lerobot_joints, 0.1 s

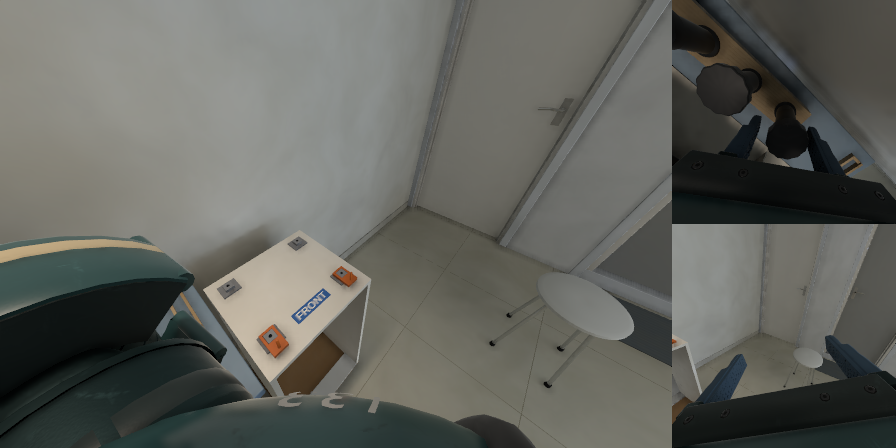R joints -32 8 81 138 110 -73 113, 245 -425 1067, 96 24 -12, 26 -89 38, 110. L joints 85 117 -132 45 -51 61 28, -59 783 826, 1 1 -100, 93 37 1, 62. Torso joints 394. Base. Head 33 39. Camera 101 47 1333, 65 42 -63, 54 -84 0
{"right_j1.pos": -31.9, "right_j2.pos": 7.7, "right_j3.pos": 81.1, "right_j4.pos": 137.6, "right_j5.pos": 110.0, "right_j6.pos": -72.8, "right_j7.pos": 113.3, "right_grip.pos": 100, "left_j1.pos": 84.8, "left_j2.pos": 116.9, "left_j3.pos": -131.8, "left_j4.pos": 44.8, "left_j5.pos": -51.1, "left_j6.pos": 60.7, "left_j7.pos": 28.0, "left_grip.pos": 56, "t1.pos": 394.3, "forward.pos": 0.0, "left.pos": 0.0, "turn_left.pos": 0.0, "pan.pos": 33.0, "tilt.pos": 39.1}

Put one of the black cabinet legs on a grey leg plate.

{"right_j1.pos": -31.9, "right_j2.pos": 7.7, "right_j3.pos": 81.1, "right_j4.pos": 137.6, "right_j5.pos": 110.0, "right_j6.pos": -72.8, "right_j7.pos": 113.3, "right_grip.pos": 100, "left_j1.pos": 84.9, "left_j2.pos": 116.9, "left_j3.pos": -131.8, "left_j4.pos": 44.7, "left_j5.pos": -51.1, "left_j6.pos": 60.7, "left_j7.pos": 28.0, "left_grip.pos": 22, "t1.pos": 394.3, "forward.pos": 0.0, "left.pos": 0.0, "turn_left.pos": 0.0, "pan.pos": 33.0, "tilt.pos": 39.1}
